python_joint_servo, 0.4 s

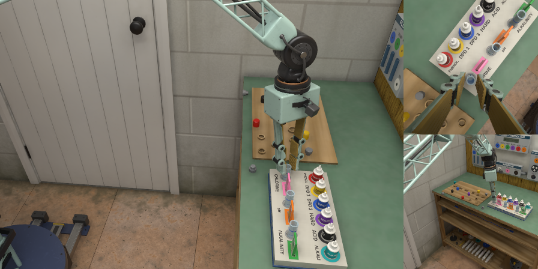R joints -9 65 65 -13 47 77, 1043 111 84, 9 -15 -99, -86 -51 0, 29. Torso joints 221. Camera 887 -667 821, -9 76 -64, 99 11 0
arm.servo_j([-0.162, 1.132, 1.135, -0.220, 0.823, 1.343])
arm.gripper.move(0.029)
torso.move(0.221)

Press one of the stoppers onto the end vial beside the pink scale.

arm.servo_j([-0.193, 1.092, 1.177, -0.304, 0.840, 1.448])
